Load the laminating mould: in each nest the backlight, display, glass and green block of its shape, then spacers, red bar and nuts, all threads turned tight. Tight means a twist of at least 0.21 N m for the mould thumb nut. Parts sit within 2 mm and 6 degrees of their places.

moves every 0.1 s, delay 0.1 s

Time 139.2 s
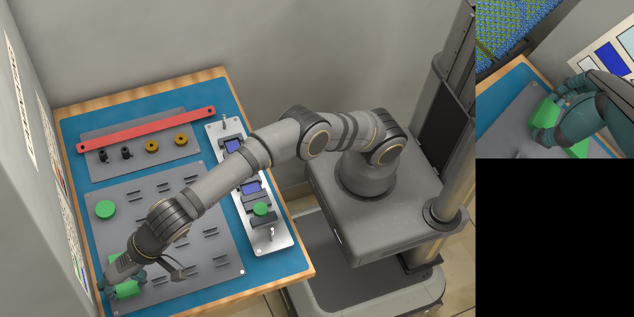C557 R448785363500600500406500467040t513514604i520566605m506566605e532741424

hold
hold
R500493501
R501486501
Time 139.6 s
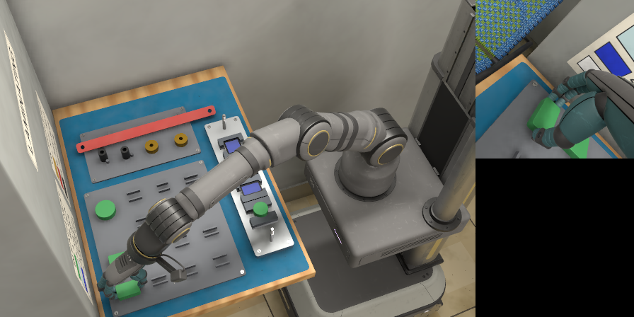C557 R448785363500600500406500467039t513513604i520565605m506565605e532741424

R506475506
R513470512
R526473524
R538483535
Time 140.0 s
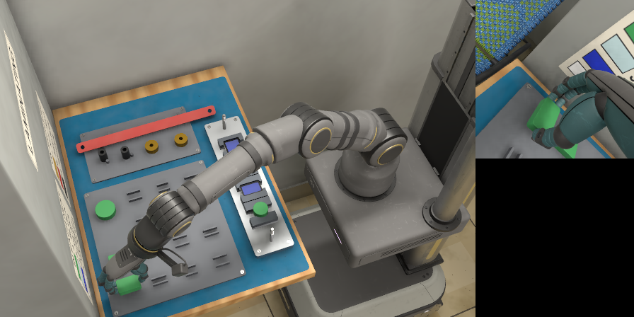C557 R450777365500600500406500467039t513513604i520565605m506565605e536735427

R547492543
R550498546
R551500547
R551501547
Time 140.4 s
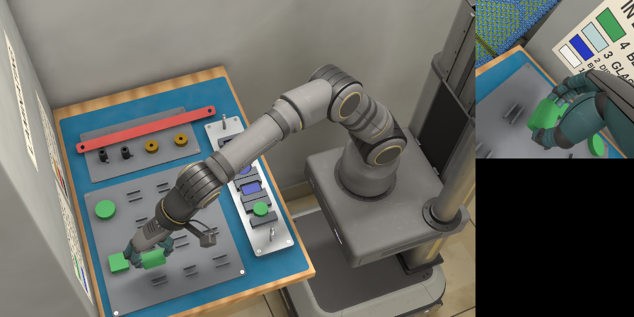C557 R464774378499600499406499467039t513513604i520565605m506565605e553720439

R551501547
R551501546
R550500546
R550500546
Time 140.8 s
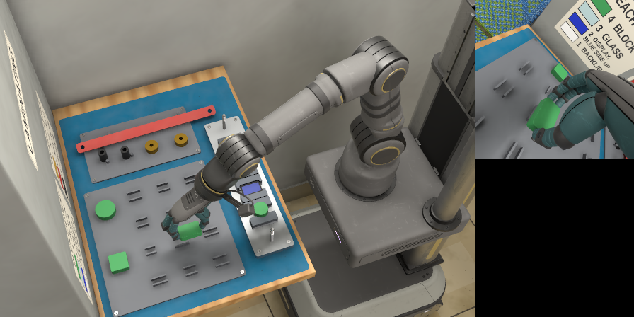C557 R481775393499600500406499467039t513513604i520565605m506565605e574714446

R550500547e567504511
R550500546e565509512
R546501543e560514512
R542503537
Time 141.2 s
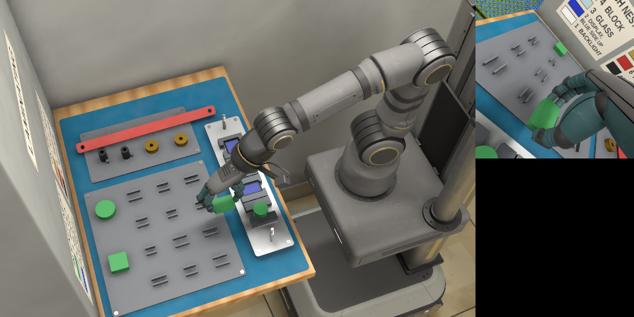C557 R498775409499600500406499467039t513513604i520565605m506565605e596717450

R531507528500499499500
R520508518
R509507509
R503504504
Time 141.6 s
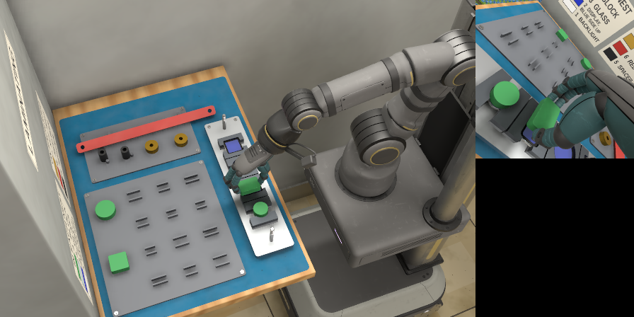C557 R508777418499600499406499467039t513513604i520565605m506565605e606721453

hold
hold
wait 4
R498500500
hold
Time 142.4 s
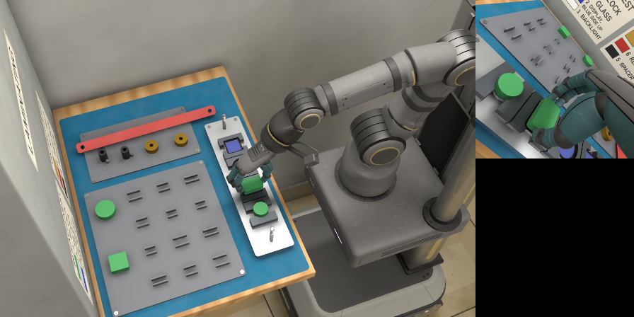C557 R508777418500600500406500466039t513513604i520565605m506565605e606721453

hold
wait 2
R500501500
R500502500
R500503500
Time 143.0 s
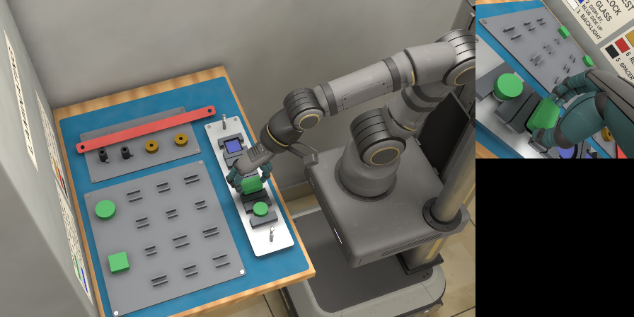C557 R508778418500600500406500466039t513513604i520565605m506565605e606720453

R499504500
R498504501
R497503501
R497502501
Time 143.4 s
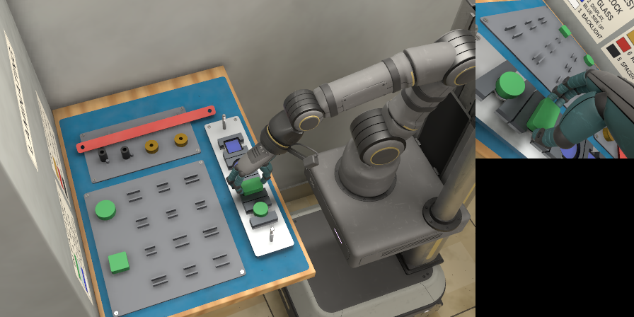C557 R508779418500600500406500466039t513513604i520565605m506565605e605720453

R497501501
R499501501
R500501500
Rt500512499i499495500
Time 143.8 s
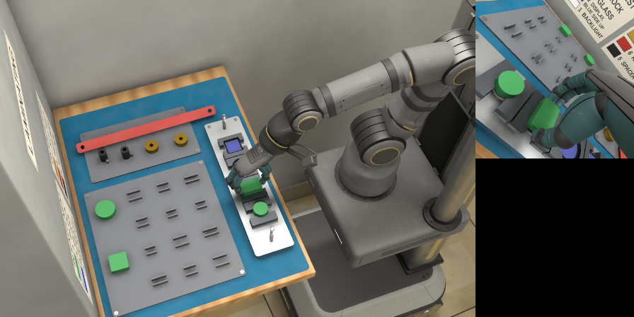C557 R508779418500600500406500466039t513513604i520565605m506565605e605720453

hold
hold
hold
hold
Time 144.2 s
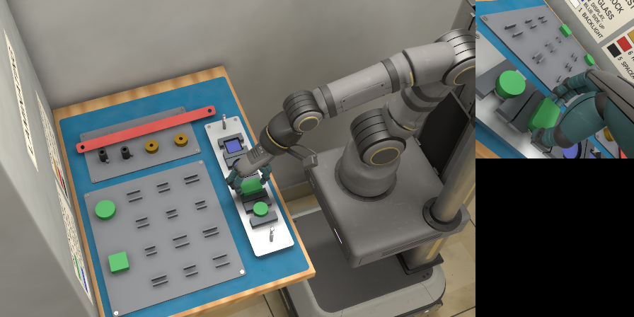C557 R508779418500600500406500466041t513511605i520566605m506565605e605720453

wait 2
Rt500506499i500497499m500497499
Rt500499500i500499500m500499500
Ri500501500m500501500
Rt500499500i500502500m500502500
Rt500498500i500503500m500503500
R499501500t500497500i500503500m500503500
hold
Rt500499500
hold
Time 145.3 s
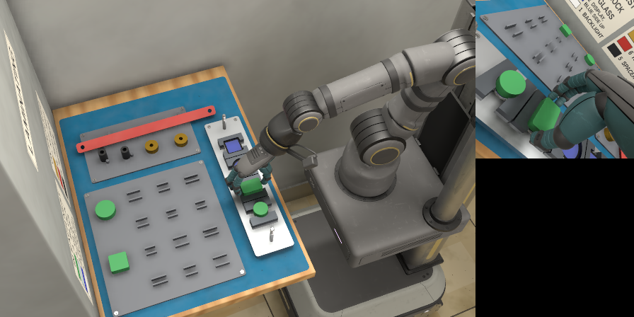C557 R508780418500600500406500466048t513509605i520569605m506569605e605720453

hold
R499496501
R498490500
R488485499
R471485496
R453489494
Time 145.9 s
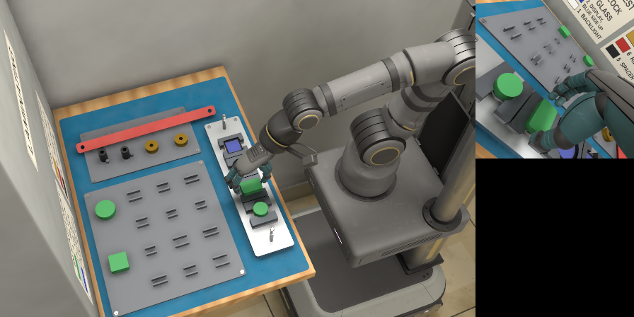C557 R506776418500600500406500466048t513509605i520569605m506569605e602719452

R440494492
R433497491500501500500
R430499491
R429500491
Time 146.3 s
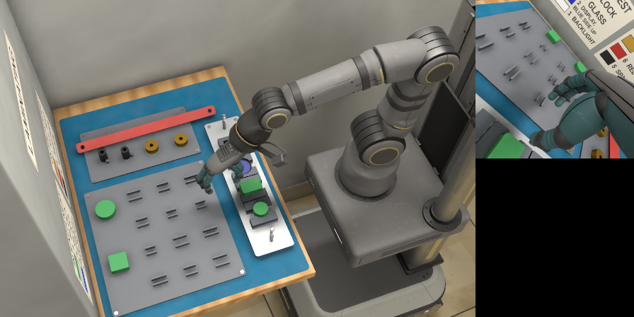C557 R487774415501600500406501467048t513509605i520569605m506569605e582714449

R428501491
R428501490
R428500490
R429500490
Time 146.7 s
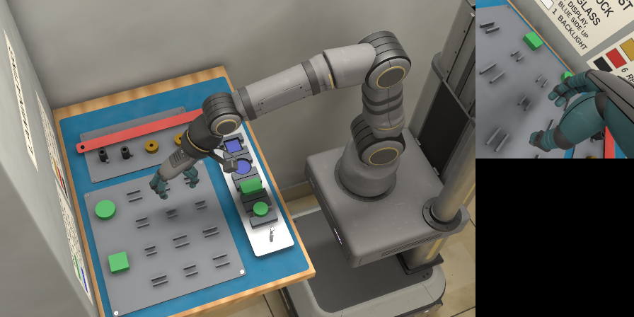C557 R464774412501600500406501467048t513509605i520569605m506569605e559717445

R429500491
R432503491
R437508491
R451514493
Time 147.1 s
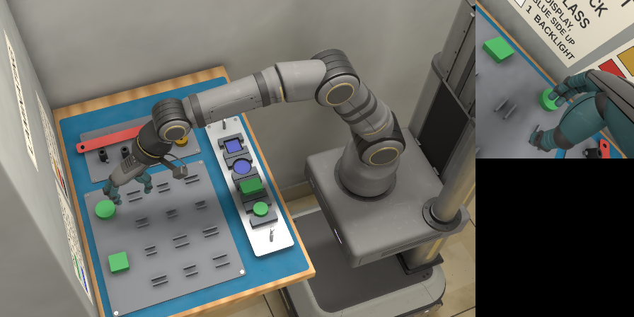C557 R441775408501600500406501467048t513509605i520569605m506569605e538729442

R470518496
R487516498
hold
hold
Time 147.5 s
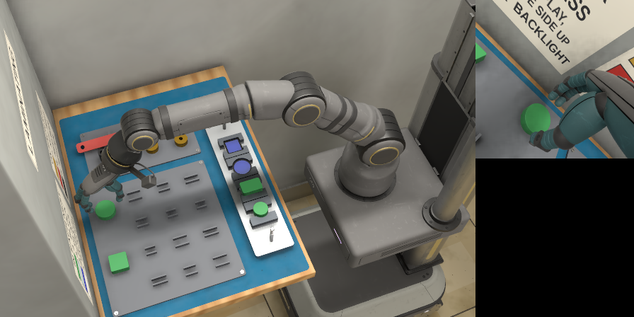C557 R432780407501600500406501467048t513509605i520569605m506569605e531736440

R500501500
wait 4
R500499501
hold
hold
R500502500
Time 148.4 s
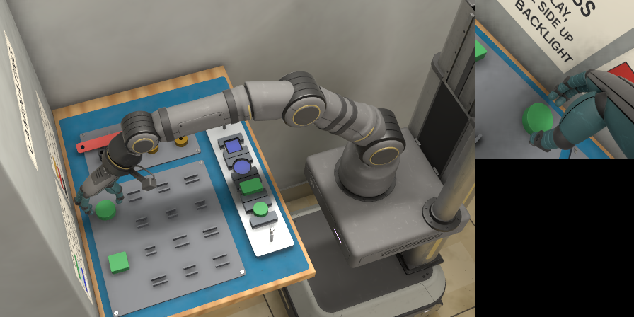C557 R432781407500600500406500467048t513509605i520569605m506569605e531735440

R500506500
R500510500
R500511501
R500509501
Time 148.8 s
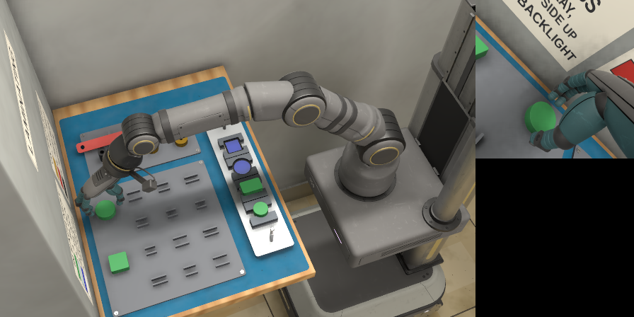C557 R432783407500600500406500467048t513509605i520569605m506569605e531735440

R500506501
hold
hold
hold
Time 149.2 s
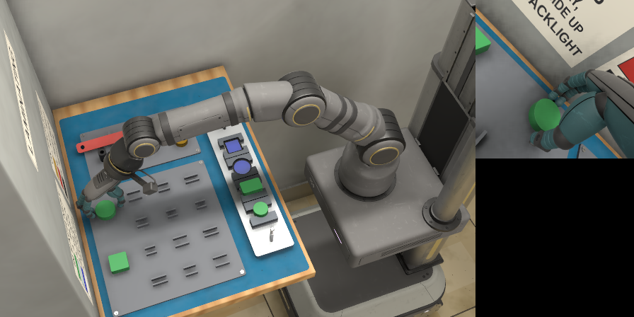C557 R432785407500600500406500467048t513509605i520569605m506569605e531735440

Rt500503500i500497500m500497500
Rt500506500i500495500m500495500
Ri500495500
Rt500505500i500495500m500495500
Rt500504500i500496500m500496500
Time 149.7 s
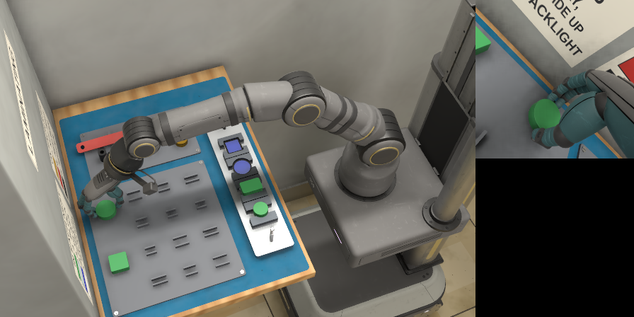C557 R432785407500600500406500467038t513513605i520564605m506564605e531735440

Rt500503500i500499500m500499500
Rt500508499i499498499m499498499
Rt500512498i499496499m499496499
Rt501511498
Rt501511498i500493499m500494499
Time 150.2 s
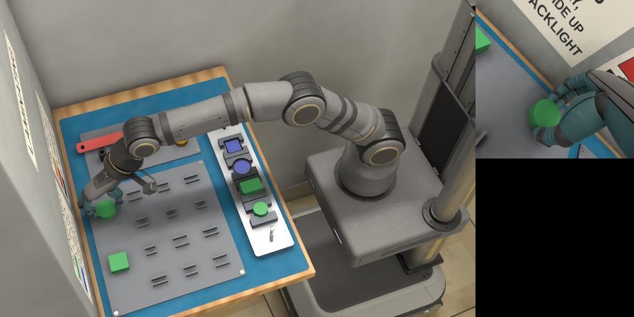C557 R432785407500600500406500467036t513515604i520564605m505564605e531735440

hold
hold
R500492500
R502485501
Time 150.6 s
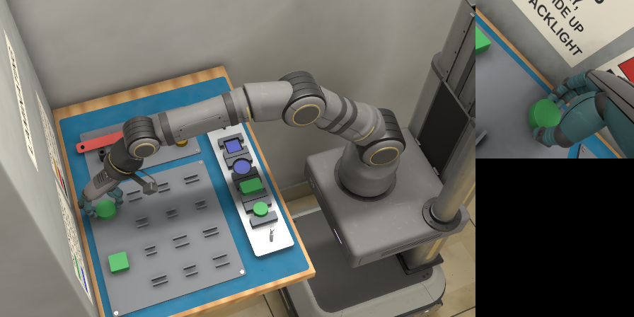C557 R432784407500600500406500467036t513515604i520563605m505564605e531735440

R509474503
R520469507
R537474513500499500500
R553484518
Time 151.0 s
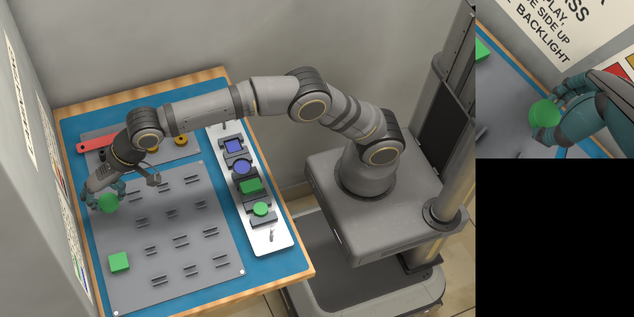C557 R437776409500600500406500467036t513515604i520563605m505564605e536730442

R563494522
R568498523
R569500524
R569500524
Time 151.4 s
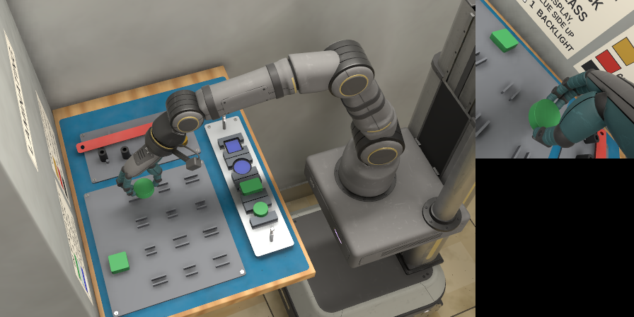C557 R458774416499600500406499466036t513515604i520563605m505564605e557718447

R568501523
R568501523
R568501524
R567500524
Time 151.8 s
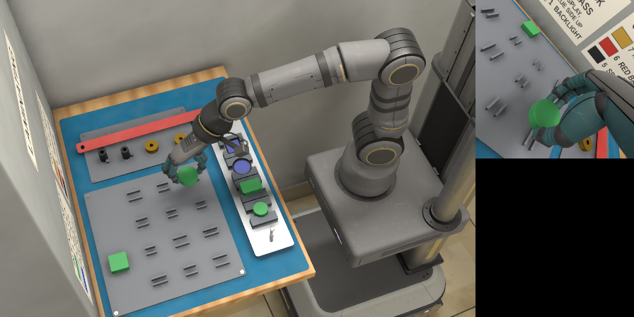C557 R480774424499600500406499466036t513515604i520563605m505564605e581714448

R564501522
R558503520
R543507515
R528509510
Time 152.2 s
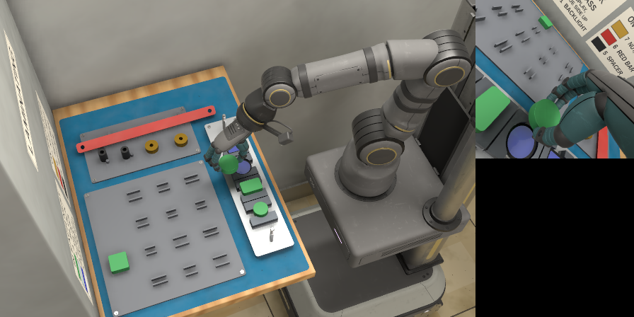C557 R500775430499600500406499467036t513515604i520563605m505564605e601718450

R514508505
hold
hold
hold
